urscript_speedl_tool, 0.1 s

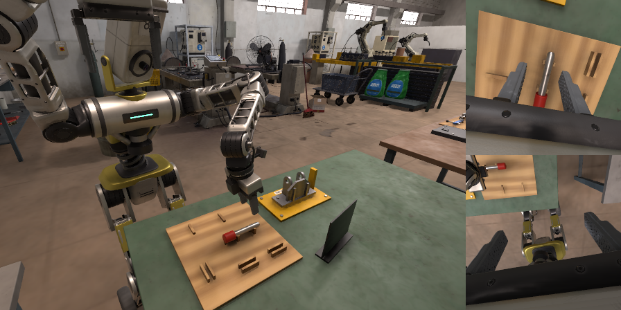R -202 44 478, 0 100 0, -78 0 -63, 110. L 54 427 546, 22 97 13, 52 0 -86, 47. Base. Camera 534, 1 44 90, 100 -2 0

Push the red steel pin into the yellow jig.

speedl(in_tool([0.000, 0.000, 0.000, 0.00, 0.00, 0.00]), a=5) # right
rq_move(0) # right
speedl(in_tool([-0.191, 0.022, 0.002, -0.03, 0.18, -0.01]), a=5) # left
rq_move(147) # left
set_base([0.000, 0.000, 0.00])
